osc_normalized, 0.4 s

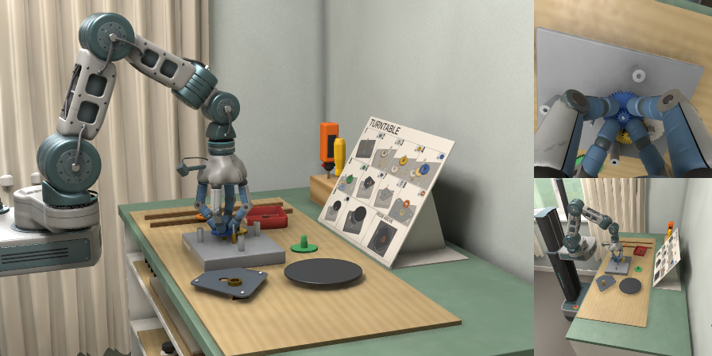R 434 -124 80, 0 0 -100, 54 84 0, 19, tips 0 -19 157, 20 0 157, 0 19 157, -19 0 157. Base. Camera -41 -1891 578, 30 93 -21, 95 -32 -2

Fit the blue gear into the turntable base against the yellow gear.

[0.005, -0.002, 0.136, 0.000, 0.000, 0.000, 0.72, 0.000, 0.000, 0.000, 0.000, 0.000, 0.000, 0.000, 0.006, -0.003, 0.000, 0.000, 0.000, 0.000, 0.000, 0.000]
